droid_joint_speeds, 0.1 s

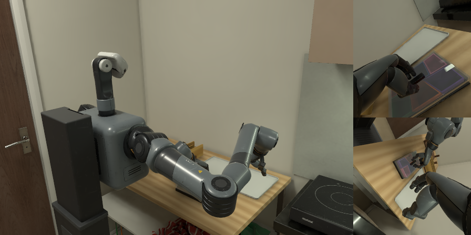R joints -16 76 23 121 103 -72 -87, 471 -392 194, 49 -12 -86, -9 98 -19, 60, tips 17 8 124, 27 85 125, 6 85 125, -13 40 66. L joints 65 21 -90 110 24 -89 107, 441 -133 68, 2 -3 -100, -100 5 -2, 24, tips 17 -27 123, 25 -67 125, 6 -67 124, -13 -40 66. Torso joints 659. Base. Camera -517 -899 795, 69 66 -31, 68 -73 -3

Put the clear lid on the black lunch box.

[0.00, 0.00, 0.00, 0.00, 0.00, 0.00, 0.00, 0.38, 0.000, 0.000, 0.000, 0.000, 0.000, 0.000, 0.000, 0.000, 0.000, 0.000, 0.000, 0.000, 0.03, 0.02, 0.08, 0.07, 0.06, -0.07, -0.04, 0.59, -0.002, 0.058, 0.001, 0.002, -0.050, 0.000, 0.000, -0.045, 0.000, 0.000, 0.000, 0.000, 0.000, 0.000, 0.000, 0.00]
